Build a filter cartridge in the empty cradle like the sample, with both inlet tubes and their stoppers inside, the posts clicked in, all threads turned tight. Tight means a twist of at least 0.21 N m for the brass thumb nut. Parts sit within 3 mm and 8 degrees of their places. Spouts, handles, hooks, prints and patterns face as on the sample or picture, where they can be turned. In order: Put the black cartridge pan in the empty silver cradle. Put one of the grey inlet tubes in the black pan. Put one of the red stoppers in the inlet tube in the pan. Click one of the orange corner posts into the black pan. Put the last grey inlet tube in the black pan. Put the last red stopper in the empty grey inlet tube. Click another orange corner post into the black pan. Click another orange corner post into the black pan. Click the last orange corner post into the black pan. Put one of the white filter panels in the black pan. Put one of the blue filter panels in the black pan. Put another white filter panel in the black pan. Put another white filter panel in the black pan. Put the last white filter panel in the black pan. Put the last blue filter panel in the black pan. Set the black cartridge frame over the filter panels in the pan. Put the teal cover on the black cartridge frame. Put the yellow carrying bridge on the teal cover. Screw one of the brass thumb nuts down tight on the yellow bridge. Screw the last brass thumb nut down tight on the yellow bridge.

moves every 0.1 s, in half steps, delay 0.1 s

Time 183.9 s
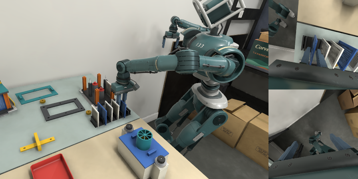C529 R589601624499600501596500528110e661566622 L500636449500600499420499441022e559554409

hold
hold
hold
hold
hold
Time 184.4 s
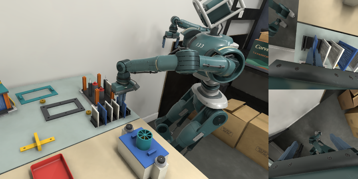C529 R589601624499600501596500528110e661566622 L500636449500600499420499441004e559554409

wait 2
L500490500
L500480500
L500472500
L500466500
L500456500500506500500
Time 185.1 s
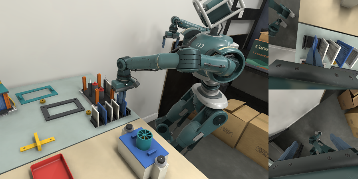C529 R589601624499600501596500528110e661566622 L500631449500600499420499441004e559552408

L499446502500514500500
L496434502500524500500
L496424502500532500500e510466503
L495418504501534498500
L493416508500534500500
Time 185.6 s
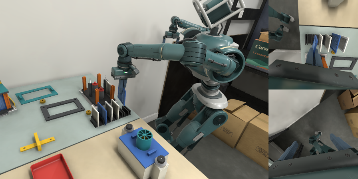C529 R589601624499600501596500528110e661566622 L500611449500600499408499461004e562544408

L489416510500536500500
L487416511500536500500
L486418512500536500500
L482422515498536499500
L476422521500536500500
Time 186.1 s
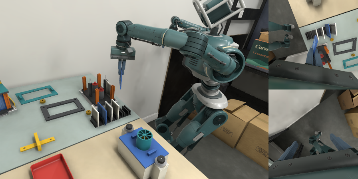C529 R589601624499600501596500528110e662566622 L496588452500600499400500495004e561537415

L473426526500536500500
L466434531500536500500
L458448536500536500500
L454474543500536500500
L450502545500536500500
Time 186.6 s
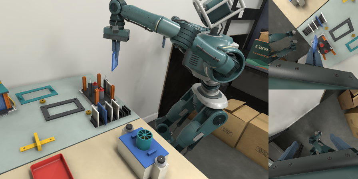C529 R589601624499600501596500528110e662566622 L486572462500600500404500529004e554536434

L456532539499536502500
L465556532499536502500
L472572520500536500500
L479578516500536500500
L487582511500536500500
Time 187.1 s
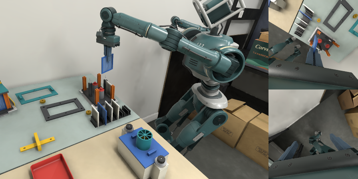C529 R589601624499600501596500528110e662566622 L477588470500600500420500560004e548547448

L491580507500534500500
L495570504502530501500
L496562502500526500500
L499542502500518500500
L501526503500510500500
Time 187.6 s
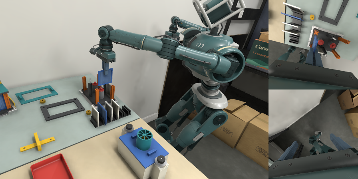C529 R589601624499600501596500528110e662566622 L476606471501600500439500579004e546555445

L500510500
hold
hold
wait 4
L500502500499502502500
L498506499500502504500
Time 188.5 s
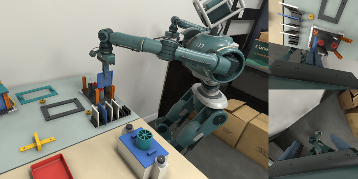C529 R589601624499600501596500528110e662566622 L476607471500600500440500580004e546555444

L498506499
L500506500
hold
L500504500
L500506500
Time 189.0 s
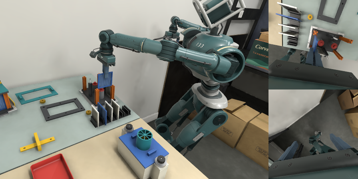C529 R589601624499600501596500528110e662566622 L475609471499600500440499580004e546555442

L500508500
L500508500
L500506500
L500504500
hold
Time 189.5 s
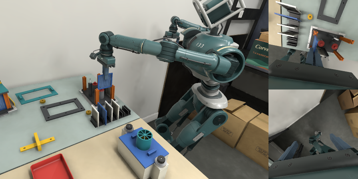C529 R589601624499600501596500528110e662566622 L475610471499600500440499580004e546556442

hold
hold
L500512500e499498502
L500528500
L500540500
L500548500
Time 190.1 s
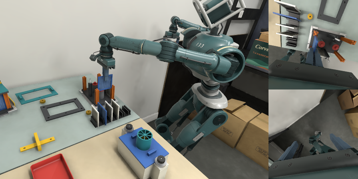C529 R589601624499600501596500528110e662566622 L475615471499600500440499580004e546558442

L498552499
L498552499
L500548500
L500540500
L500532500
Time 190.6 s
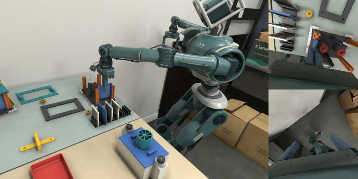C529 R589601624499600501596500528110e662566622 L475628471499600500440499580004e545565442

L500522500
L500512500
L500506500
hold
hold
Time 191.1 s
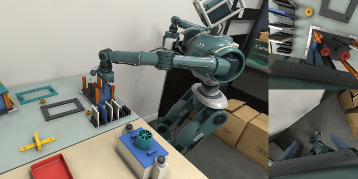C529 R589601624499600501596501528110e662566622 L475632471499600500440499580004e545566442

L500504500
L500500500497500501513
hold
hold
hold
hold
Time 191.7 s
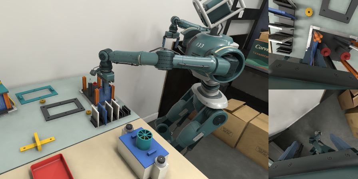C529 R589601624499600501596501528110e662566622 L475632471499600499440500580017e545566442

hold
hold
hold
L500486500
L500472500
L503462499501496498500
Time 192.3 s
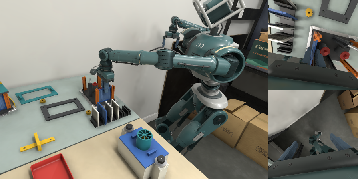C529 R589601624499600501596500528110e662566622 L475629471498600499440500580017e545564442

L506462494502488497500
L510470487505478496500
L513480482506472494500
L515488479506468494500
L516492477506464494500
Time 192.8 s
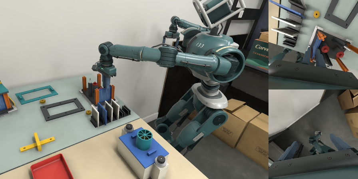C529 R589601624499600501596500528110e662566622 L478622468502600503425500566017e546560436

L519496476506464494500
L519498476508464495500
L517498475506464497500
L516498477506466497505
L516500477506466497500
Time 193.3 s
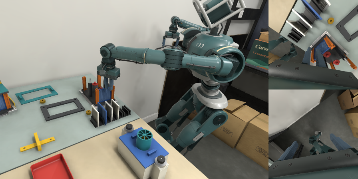C529 R589601624499600501596500528110e662566622 L483621461504599511407500537018e550559425

L517500475508464498500e518488457
L515500474508464498500
L514500476508464498500
L516502477510464499500
L514502476509466501500
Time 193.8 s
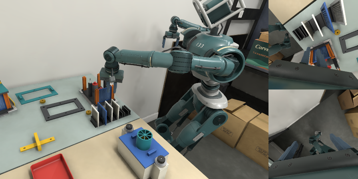C529 R589601624499600501596500528110e662566622 L487621454500598519400500502022e556557413

L514502476507466500500
L514502476507464500500
L514502476508466502500
L514502473508466502500
L513504475508464502500
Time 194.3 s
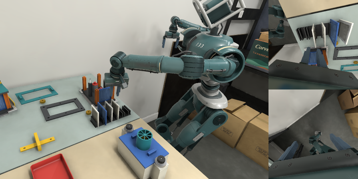C529 R589601624499600501596500528110e661566622 L491622447491596525405500469022e564556402

L514508476508464502500
L513508478508466502500
L509508480507470504500e530494473
L506508485505478503500
L503506490502484501500
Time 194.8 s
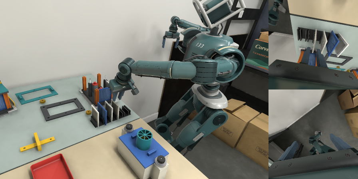C529 R589601624499600501596501528110e661566622 L494624442481594528418500443022e571556394

hold
hold
hold
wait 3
L499512502502500501500
L497524505
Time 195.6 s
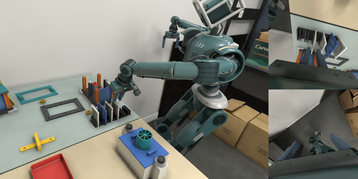C529 R589601624499600501596500528110e661566622 L494624441479594527420500440022e572556394

L495534509
L493538512
L492532509
L494526506
L497518505
